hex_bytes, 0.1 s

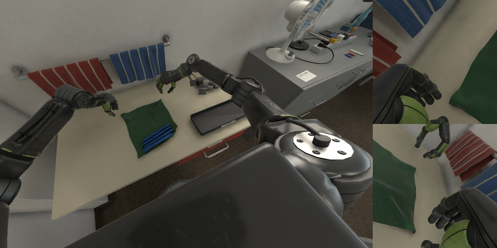R -119 495 538, -33 94 8, -93 -31 -22, 27, tips 15 26 124, 21 68 125, 4 67 125, -12 67 122, -28 70 109. L -363 492 391, 0 100 -3, 7 -3 -100, 27, tips 15 -26 124, 21 -68 125, 4 -67 125, -13 -67 122, -28 -70 110. Base. Head -26 57. Camera 1348, 0 84 54, 100 0 0

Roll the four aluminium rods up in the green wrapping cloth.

8007FC7FB7FF7FF80AB8D800800800800800800800800800800800800800800800800800800800800800B88800800800800800800800800800800800800800800800800800800800800
